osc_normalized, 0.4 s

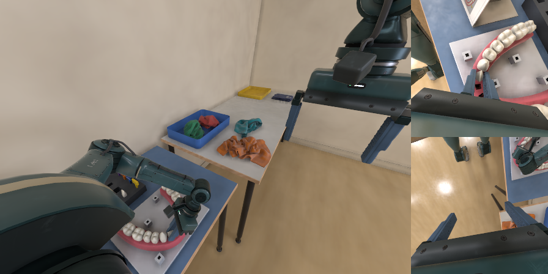R 417 6 493, 0 0 -100, 0 100 0, 110. L 259 313 72, -48 29 -82, 52 85 0, 17. Base. Camera 103 52 646, 70 49 -52, 58 -82 0

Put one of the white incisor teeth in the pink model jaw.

[0.000, 0.000, 0.000, 0.000, 0.000, 0.000, -1.00, 0.001, 0.000, -0.024, 0.000, 0.000, 0.000, 0.77, 0.000, 0.000, 0.000]
